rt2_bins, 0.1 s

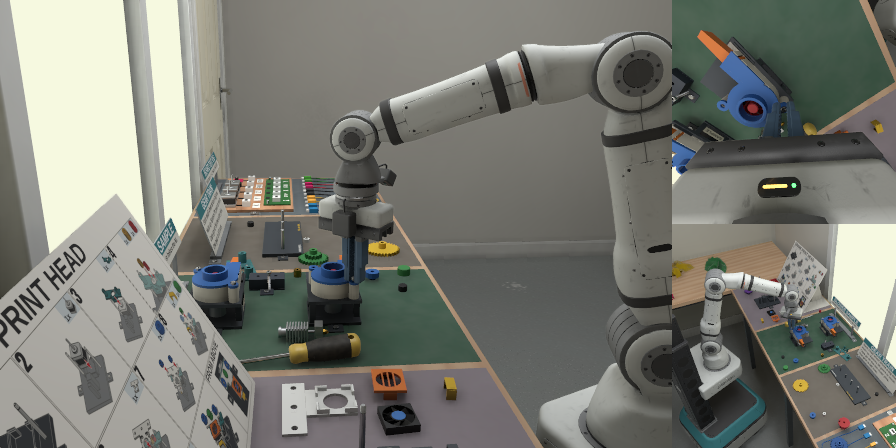R 409 -291 888, -1 -1 -100, -51 86 0, 8. Camera 813 446 1244, -43 -85 -31, -90 44 1

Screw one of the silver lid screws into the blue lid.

0 127 128 128 128 128 82 255
